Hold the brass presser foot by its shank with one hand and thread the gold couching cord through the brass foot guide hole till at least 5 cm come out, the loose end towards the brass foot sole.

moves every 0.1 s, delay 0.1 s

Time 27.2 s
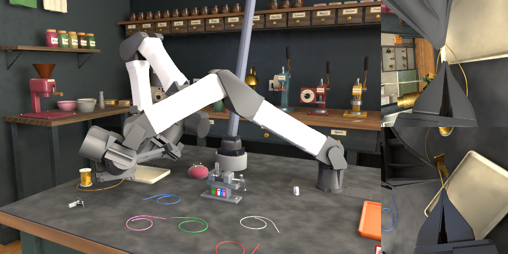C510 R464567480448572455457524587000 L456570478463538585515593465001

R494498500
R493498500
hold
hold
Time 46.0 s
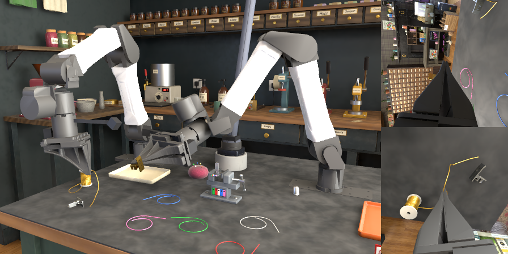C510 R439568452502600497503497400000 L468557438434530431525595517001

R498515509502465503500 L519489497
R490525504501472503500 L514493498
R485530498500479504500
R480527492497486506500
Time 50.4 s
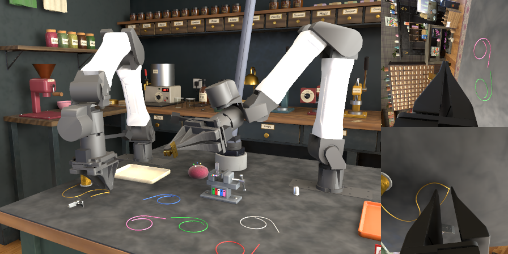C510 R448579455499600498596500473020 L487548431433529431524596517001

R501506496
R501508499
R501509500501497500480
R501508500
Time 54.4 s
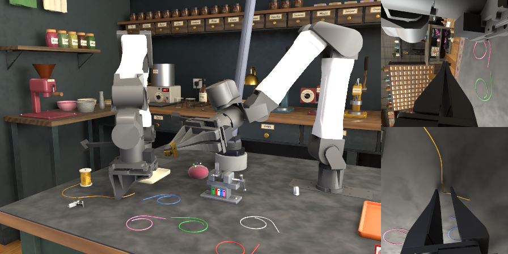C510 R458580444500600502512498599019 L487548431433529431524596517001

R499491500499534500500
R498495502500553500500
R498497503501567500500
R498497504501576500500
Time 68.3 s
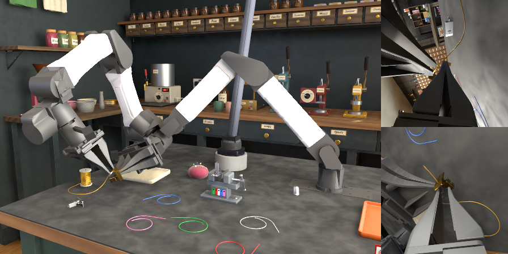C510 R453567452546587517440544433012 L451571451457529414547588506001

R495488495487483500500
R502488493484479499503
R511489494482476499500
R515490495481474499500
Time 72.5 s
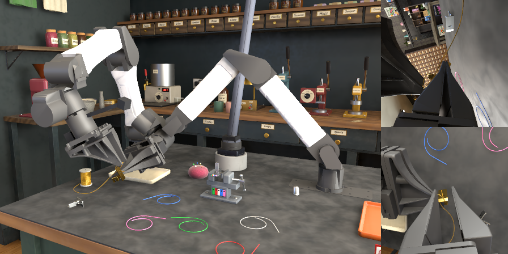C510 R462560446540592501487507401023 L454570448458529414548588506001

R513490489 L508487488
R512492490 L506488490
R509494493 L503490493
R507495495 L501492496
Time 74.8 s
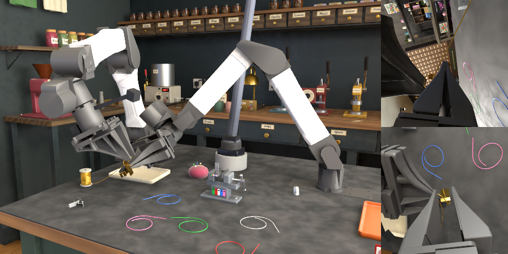C510 R468555439541591501486507401023 L460564441459528413548588506001

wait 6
R503499499 L499497500
R504498498 L500496499
R505497497 L501495498
R505497497 L502495498
L501495499
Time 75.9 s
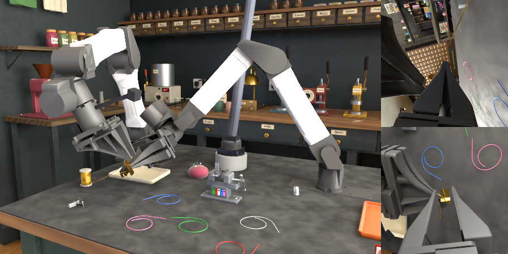C510 R469554438540591501486507401023 L460564440459528413548588506001

hold
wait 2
R502499499 L499497500
R503499498 L500496499
L501496498
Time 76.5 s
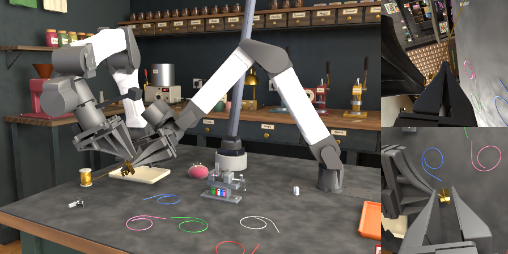C510 R469554438541591501486507401023 L461563440459528413548588506001

R504498498 L501495498
hold
hold
hold
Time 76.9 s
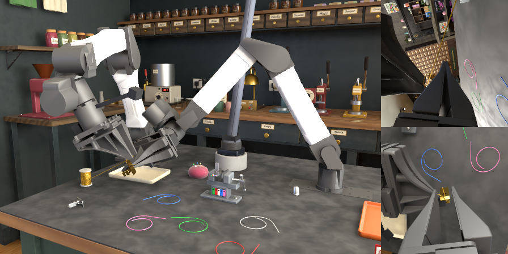C510 R470554437540591501486507401023 L461563439459528413548588506001

hold
hold
R497498500
R492498501
R488499502
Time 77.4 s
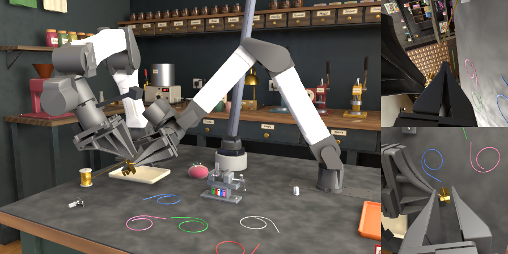C510 R469553437541591501486507401023 L461563439459528413548588506001

R486501503
R485504502
R485508501
R486511500
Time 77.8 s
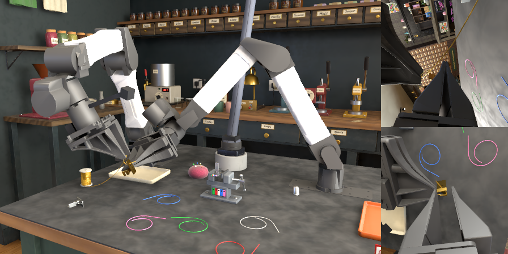C510 R465554437541591501484508402023 L461563439459528413548588506001

R487515500 L499497500
R487516499 L500497500
R485516499 L501496500
R482514499 L503495499
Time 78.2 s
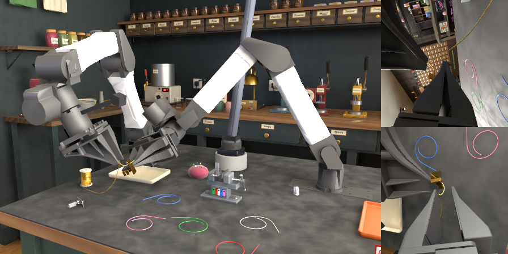C510 R461558438542591502484509402023 L462563439459528413548588506001

R479511499 L504495499501502501500
R482507498498499500500 L504497502505503499500
R487503495497500500500 L502500505509505496500
R491501492497501500500 L501505509515507493500
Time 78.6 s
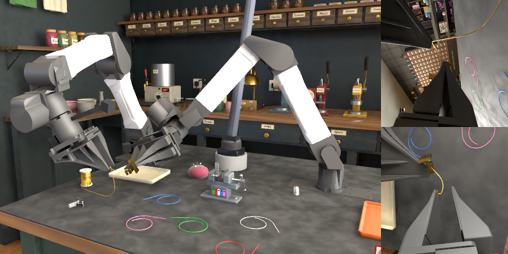C510 R455560437542591501484509402023 L463561439458529414548588506001

R493500488497503500500 L502511512519508489500
R493499486497503499500 L504516515522509487500
R493499486497504499500 L506519518524509485500
R493499487497505498500 L509523519525510484500
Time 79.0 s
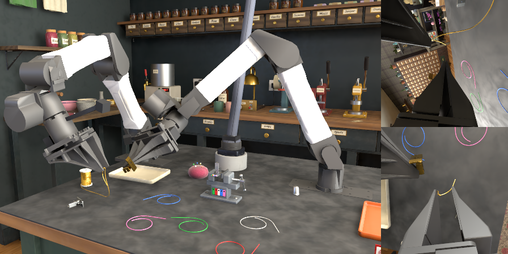C510 R453560435542591498482506402023 L462561441455543422553583515001

R493499488497505498500 L510525520526509483500
R493499488497506498500 L511525521526509483500
R493498487496506498500 L510522522526509483500
R493498487496506498500 L511522522526509482500
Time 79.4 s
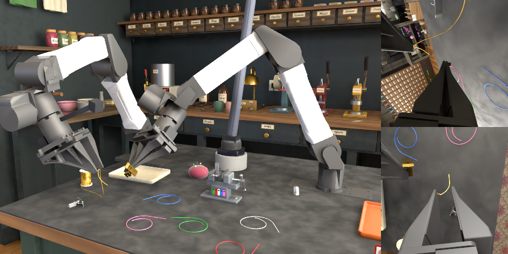C510 R450560432542591494478504402023 L462565444456564437564572527001

R493497486496506498500 L512521523526509482500
R493497486496505498500 L514520524526508482500
R493497486496505498500 L515519524527508482500
R493498486496506497500 L515518525527507482500
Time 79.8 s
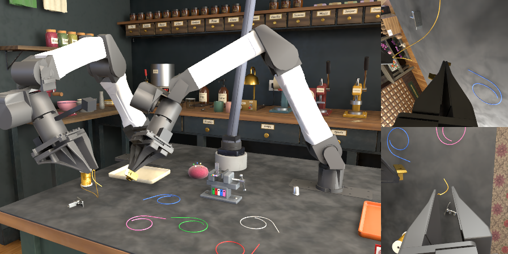C510 R448560429542590489474501403023 L463569448461581455575556536001

R493498487497506497500 L515517524527507482500
R492498487497506497500 L515516525527508482500
R492498486496506498500 L516515525526508482500
R492498486496505498500 L516513525527508482500
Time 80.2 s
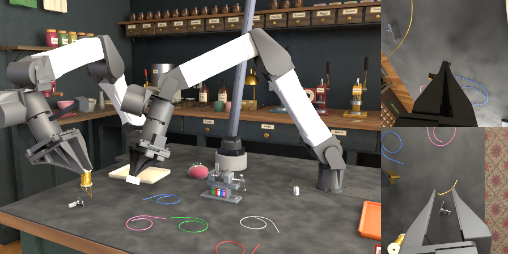C510 R446559426543589485469499405023 L464572452471593477583537542001

R493498487496505498500 L516512525526507482500
R493498487496505498500 L516510524525506484500
R494498488497505498500 L516508522522505485500
R495498490 L515506519518504488500
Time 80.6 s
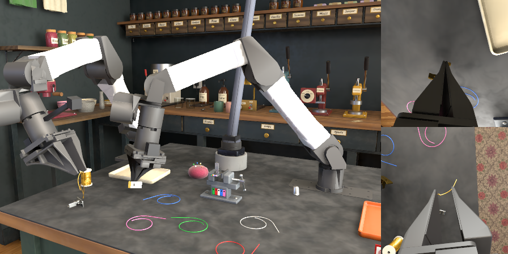C510 R443559423543588480465496406023 L465575457483598499589516544001

R496499491498503498500 L513503515514504490500
L511502511510503493500
hold
hold
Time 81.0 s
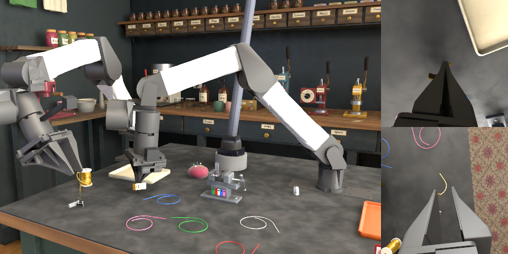C510 R442559421543588478463495407023 L467576460491599511590504543001

hold
hold
hold
hold
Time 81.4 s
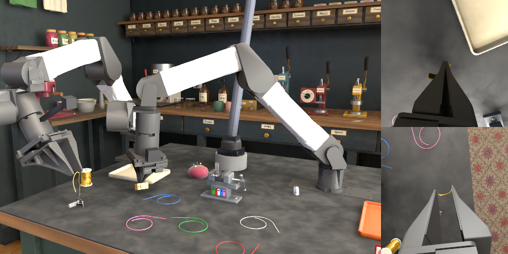C510 R442559421543588478463495407023 L468576461492599513591501542001

hold
hold
hold
hold
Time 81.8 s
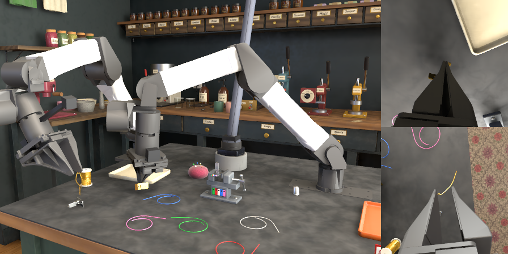C510 R442559421543588478463495407023 L468576461492599513591501542001

hold
hold
hold
hold
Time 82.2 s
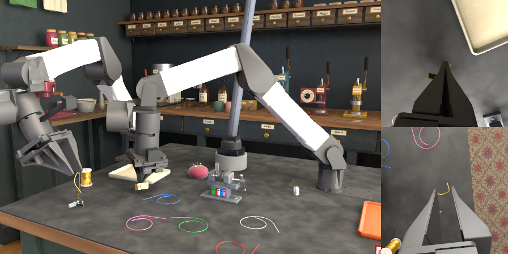C510 R442559421543588478463495407023 L468576461492599513591501542001

hold
hold
hold
hold
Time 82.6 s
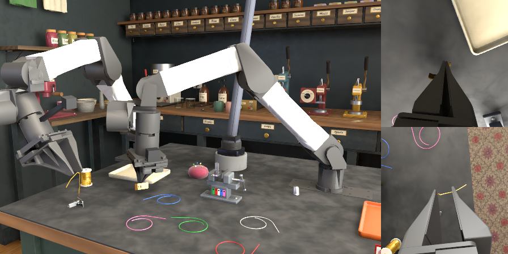C510 R442559421543588478463495407023 L468576461492599513591501542001

hold
hold
hold
hold
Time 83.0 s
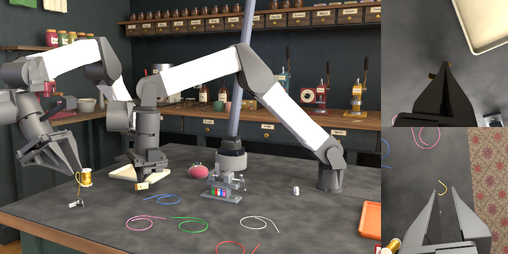C510 R442559421543588478463495407023 L468576461492599513591501542001

hold
hold
hold
hold
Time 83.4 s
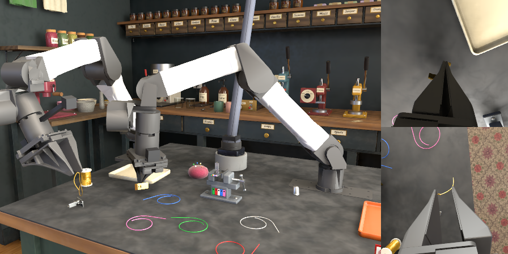C510 R442559421543588478463495407023 L468576461492599513591501542001

hold
hold
hold
hold
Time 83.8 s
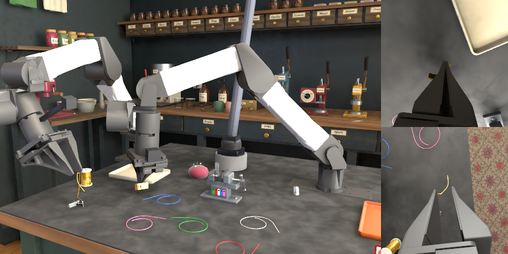C510 R442559421543587478463495407023 L468576461492599513591501542001

hold
hold
hold
hold
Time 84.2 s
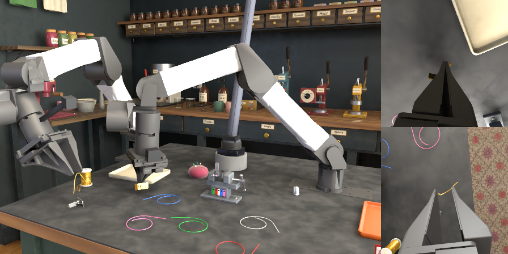C510 R442559421543587478463495407023 L468576461492599513591501542001

hold
hold
hold
hold
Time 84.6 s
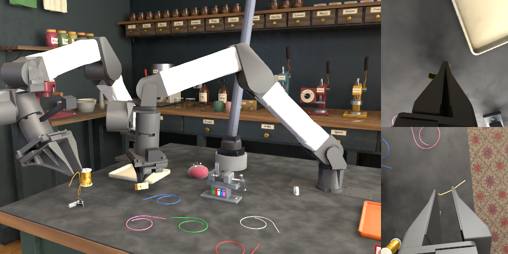C510 R442559421543587478463495407023 L468576461492599513591501542001

hold
hold
hold
hold
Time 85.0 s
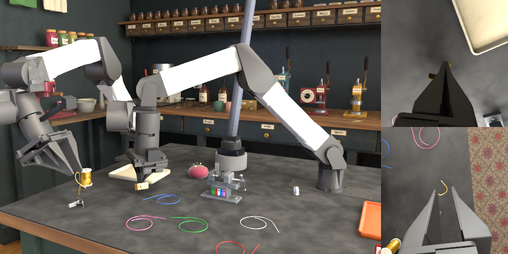C510 R442559421543587478463495407023 L468576461492599513591501542001

hold
hold
hold
hold
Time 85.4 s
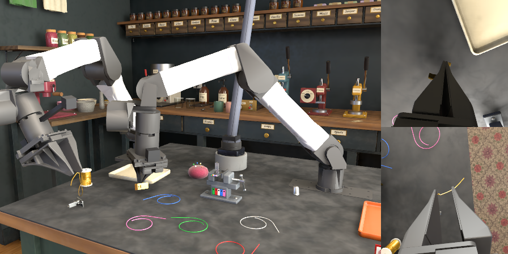C510 R442559421543587478463495407023 L468576461492599513591501542001

hold
hold
hold
hold
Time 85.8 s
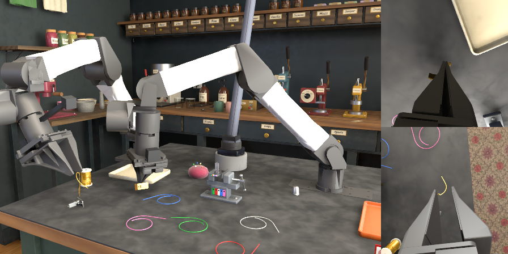C510 R442559421543587478463495407023 L468576461492599513591501542001

hold
hold
hold
hold
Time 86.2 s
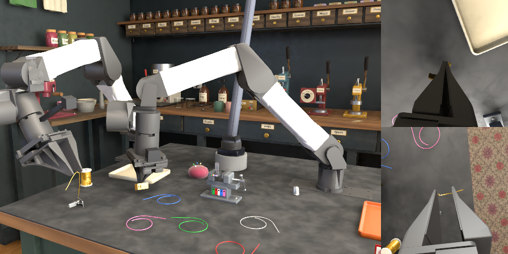C510 R442559421543587478463495407023 L468576461492599513591501542001

hold
hold
hold
hold
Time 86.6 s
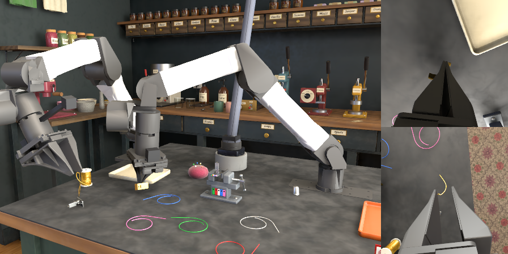C510 R442559421543587478463495407023 L468576461492599513591501542001

hold
hold
hold
hold
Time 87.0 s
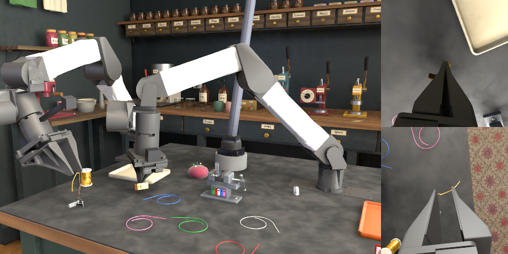C510 R442559421543587478463495407023 L468576461492599513591501542001

hold
hold
hold
hold
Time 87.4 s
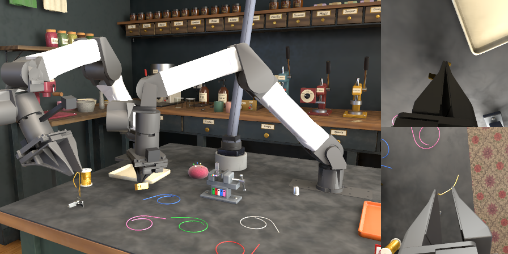C510 R442559421543587478463495407023 L468576461492599513591501542001

hold
hold
hold
hold
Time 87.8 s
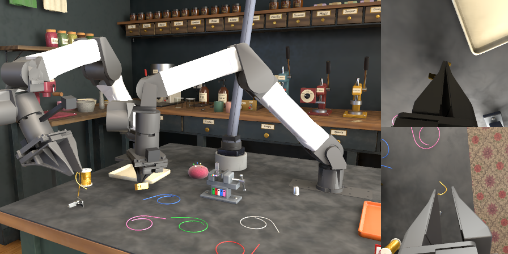C510 R442559421543587478463495407023 L468576461492599513591501542001

hold
hold
hold
hold
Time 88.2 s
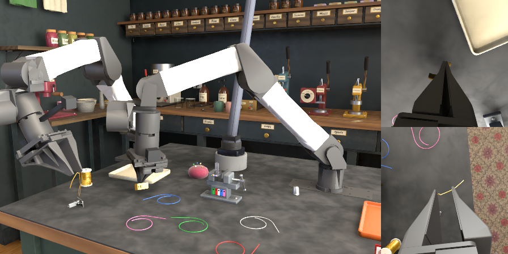C510 R442559421543587478463495407023 L468576461492599513591501542001

hold
hold
hold
hold
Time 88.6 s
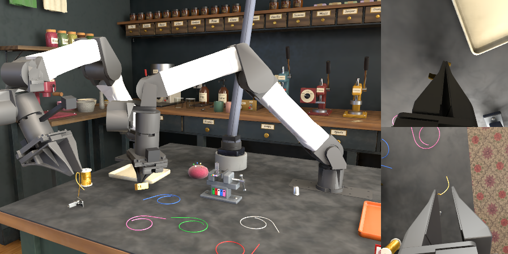C510 R442559421543587478463495407023 L468576461492599513591501542001

hold
hold
hold
hold
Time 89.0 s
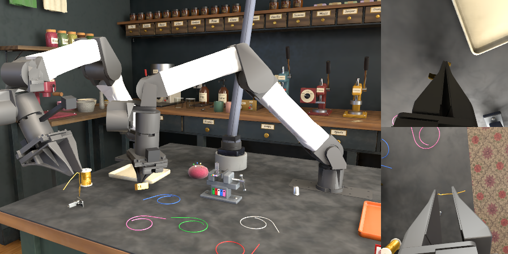C510 R442559421543587478463495407023 L468576461492599513591501542001

hold
hold
hold
hold
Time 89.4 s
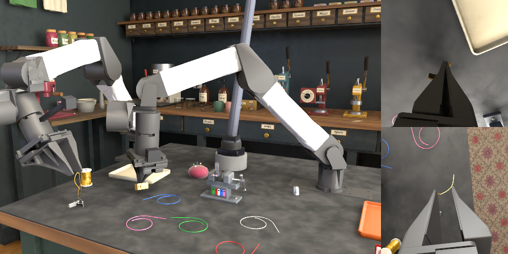C510 R442559421543587478463495407023 L468576461492599513591501542001

hold
hold
hold
hold
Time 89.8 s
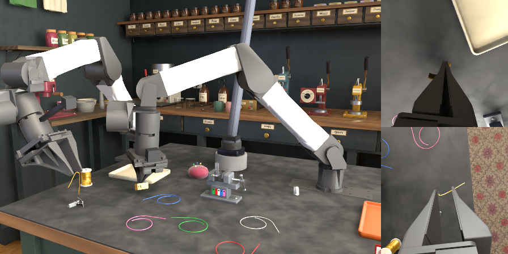C510 R442559421543587478463495407023 L468576461492599513591501542001

hold
hold
hold
hold
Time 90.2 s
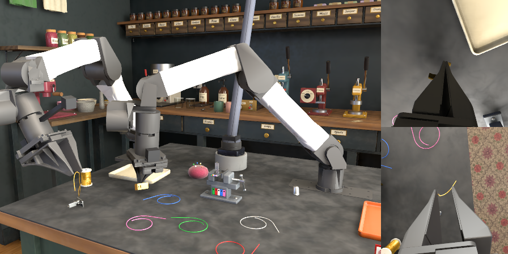C510 R442559421543587478463495407023 L468576461492599513591501542001

hold
hold
hold
hold
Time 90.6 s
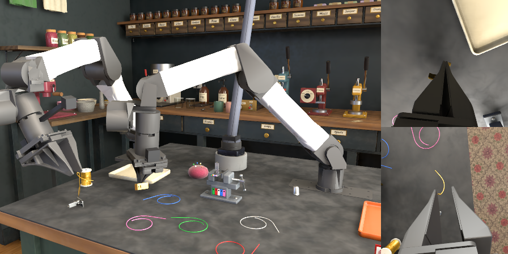C510 R442559421543587478463495407023 L468576461492599513591501542001

hold
hold
hold
hold
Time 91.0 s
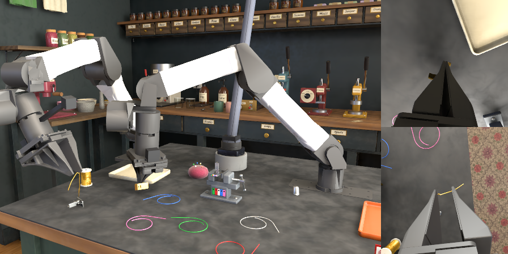C510 R442559421543587478463495407023 L468576461492599513591501542001

hold
hold
hold
hold
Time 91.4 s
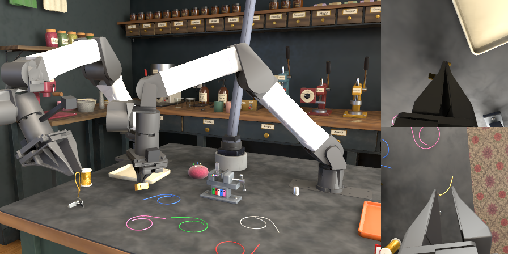C510 R442559421543587478463495407023 L468576461492599513591501542001

hold
hold
hold
hold
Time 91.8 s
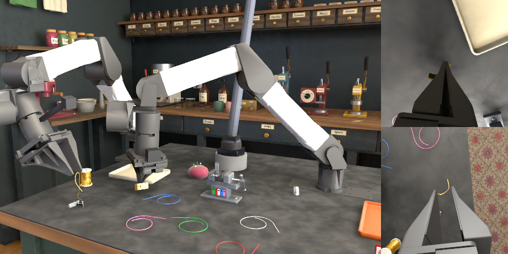C510 R442559421543587478463495407023 L468576461492599513591501542001

hold
hold
hold
hold
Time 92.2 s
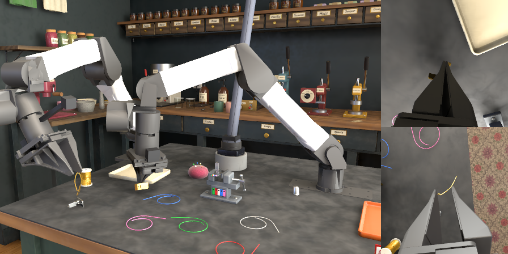C510 R442559421543587478463495407023 L468576461492599513591501542001

hold
hold
hold
hold
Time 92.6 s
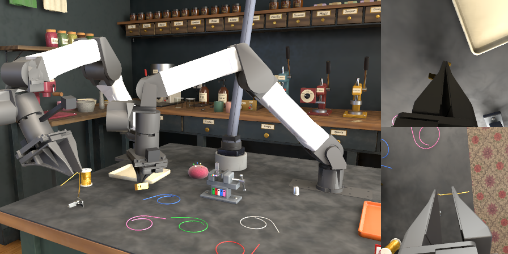C510 R442559421543587478463495407023 L468576461492599513591501542001

hold
hold
hold
hold
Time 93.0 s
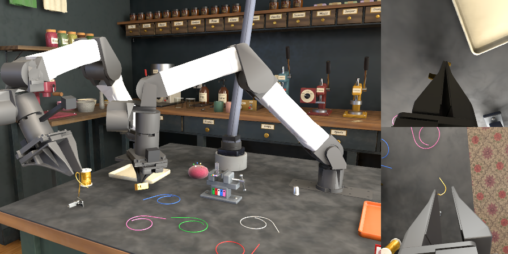C510 R442559421543587478463495407023 L468576461492599513591501542001

hold
hold
hold
hold
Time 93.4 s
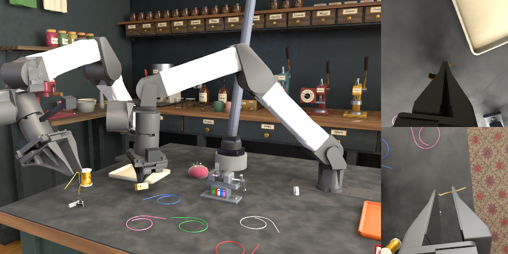C510 R442559421543587478463495407023 L468576461492599513591501542001

hold
hold
hold
hold
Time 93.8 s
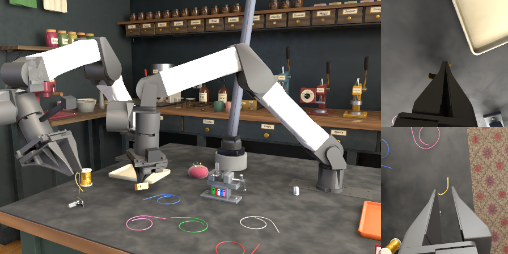C510 R442559421543587478463495407023 L468576461492599513591501542001

hold
hold
hold
hold
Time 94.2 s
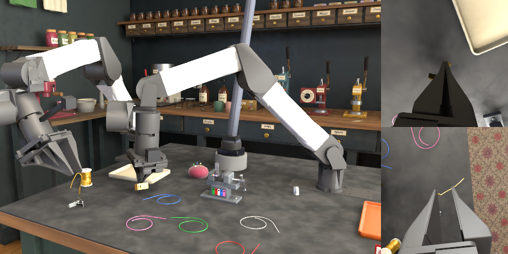C510 R442559421543587478463495407023 L468576461492599513591501542001

hold
hold
hold
hold
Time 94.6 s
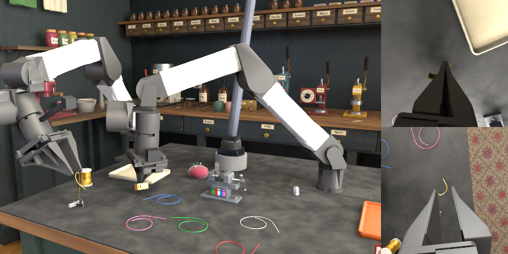C510 R442559421543587478463495407023 L468576461492599513591501542001

hold
hold
hold
hold
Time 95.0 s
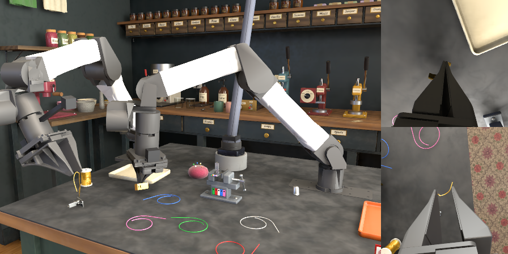C510 R442559421543587478463495407023 L468576461492599513591501542001

hold
hold
hold
hold
